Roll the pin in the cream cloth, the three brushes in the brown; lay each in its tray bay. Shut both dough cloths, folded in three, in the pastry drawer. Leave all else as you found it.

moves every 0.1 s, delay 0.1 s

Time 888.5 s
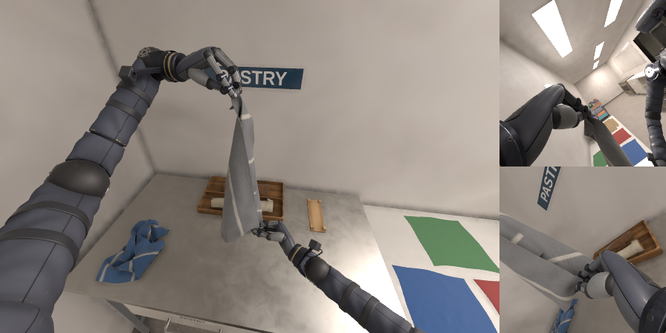C537 R507640349401500516516500599000t515539625i522551626m504550625r487547622l473549609e596624255 L493530355572561468444579525000t513449622i523450626m504451625r487453622l472451609e420563320 E509537

Rm501492496
hold
hold
hold
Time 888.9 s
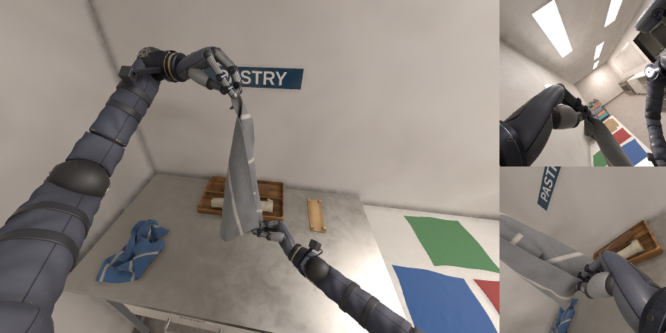C537 R507640349401500516516500599000t514544624i523550626m504548624r487547622l473549609e596624255 L493530355572561468444579525000t513449622i523450626m504451625r487453622l472451609e420563320 E509537

Rt505527487
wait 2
Rt505527486
hold
R501499500
R509497499501501498500 L498500500500498500500
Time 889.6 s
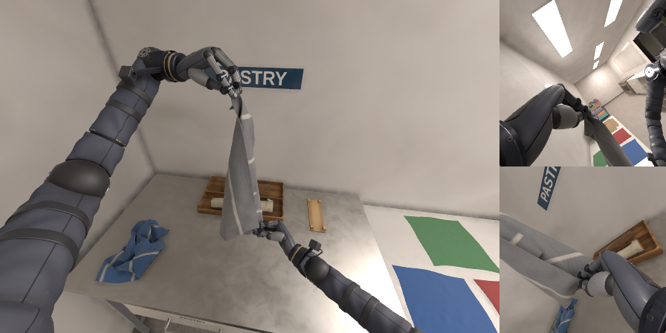C537 R507640349401500516516500599000t514546624i523551626m504548624r487547622l473549609e596624255 L493530355572561468444579525000t513449622i523450626m504451625r487453622l472451609e420563320 E509537

R518494498503501495500 L495501500500496500500
R527489496505502492500 L492503499501493500500
R534484496506502491500 L489504499501491499500
R535483495506502490500 L487504500500490499500
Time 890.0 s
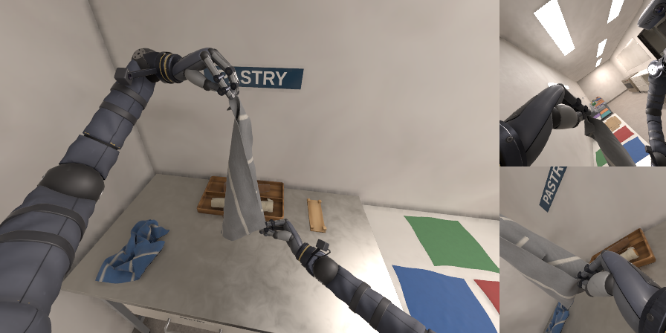C537 R515638348402506518517494598000t514546623i523551626m504548624r487547622l473549609e602621253 L491531355574562473442579521000t513449622i523450626m504451625r487453622l472451609e416565318 E509537

R534481496506502490500 L487505501500490500500
R532480497506502490500 L486506501500490500500
R529478498507502490500 L486505501500490499500
R526477498507502490500 L486506501500490499500
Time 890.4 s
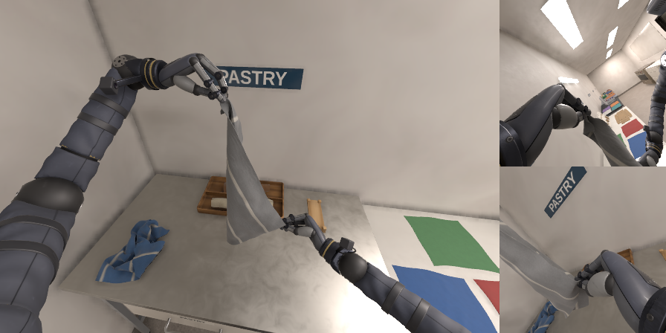C537 R530630347404519522519483597000t514546623i523551626m504548624r487547622l473549609e614613248 L485533356578561484440579512000t514449622i523450626m504451625r487453622l472451609e407569313 E509537

R524476498507502490500 L485506501500490499500
R522474497507503489500 L484506501500489499500
R521472497507503489500 L483507502500489500500
R520469498507502488500 L481508503500490500500e479503481
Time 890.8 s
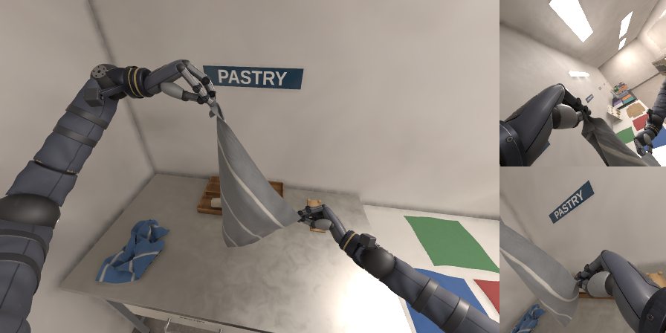C537 R541620346410532529519469593000t514547623i523551626m504549624r487547622l473549609e623604244 L479536357580560497440580503000t514449622i523449626m504451625r487453622l472451609e397573306 E509537

R520466499508502488500 L480508503501490499500e479502480
R519465499508503488500 L480509504501490500500
R516465498507503488500 L481509505500490500500
R513464498507503488500 L482509504500490499500
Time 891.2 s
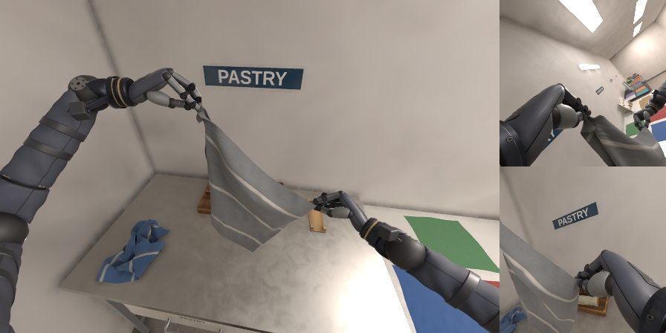C537 R550606346418544537515455588000t514547623i523551626m504549625r487547622l473549609e631593242 L470540360580560510441580494000t514449622i523449626m504451625r487453622l472451609e389574297 E509537

R511465499508503488500 L483510504500490499500
R507467500508502488500e510471501 L485510504500490500500
R503469500507502488500e508472504 L487510503500490500500
R501470501508503488500e505476505 L489511503500490500500
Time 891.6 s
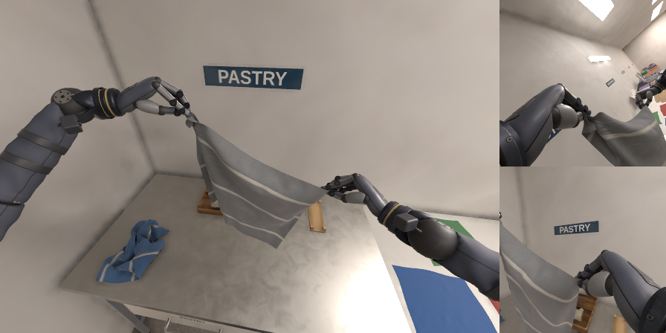C537 R555591346429554545509443582000t513547623i523551626m504549625r487547622l473549609e636580241 L463544362578559522443581485000t514449623i524449626m504451625r487453622l472451609e382575289 E509537

R499471500508503488500m500493496e503481505 L490512503500491500500
R499471500508503488500 L491512502501491499500
R499473500507503488500 L491513502500491499500
R499473500507503488500 L491513502500491500500
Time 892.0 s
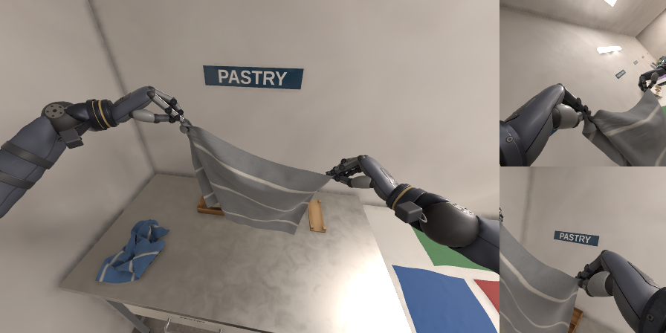C537 R556578346442560555501433574000t513547623i523551626m503549624r487547622l473549609e638571243 L458549364574558534446581477000t514449623i524449626m504451625r487453622l472451609e377575281 E509537

R498473499508503488500m502493497 L492513502500491500500
R498474500508503488500 L494514502500491500500
R498475500507502488500 L494514502500491500500e492492485
R499476500507502488500 L495515502500491500500
